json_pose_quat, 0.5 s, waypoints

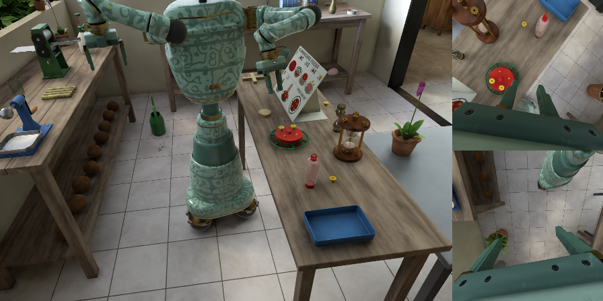R 307 -454 446, 0 0 -100, 0 100 0, 110. L 497 158 308, 33 8 -94, 23 -97 0, 38. Base. Camera 1543 -360 845, -78 22 -58, 31 95 -5
{"right": {"position": [0.307, -0.454, 0.446], "rotation": [0.002, -0.001, -1.000, 0.000], "gripper": 0.110}, "left": {"position": [0.497, 0.158, 0.308], "rotation": [0.022, -0.978, -0.114, -0.173], "gripper": 0.038}, "base": [0.000, 0.000, 0.000]}

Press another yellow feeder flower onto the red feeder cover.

{"left": {"position": [0.453, 0.351, 0.316], "rotation": [-0.019, -0.979, 0.140, -0.149]}}
